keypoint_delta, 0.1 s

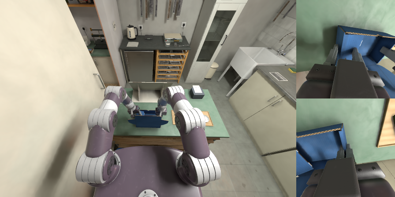R 112 866 461, 0 100 -4, 100 0 -2, 9. L -94 859 474, 33 94 -4, 94 -33 -1, 47. Base. Head 0 52. Camera 1793, 0 79 62, 100 0 0

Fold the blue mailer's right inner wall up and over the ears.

R499504500509499497491500498 L521514500459521500462498500 B500500500
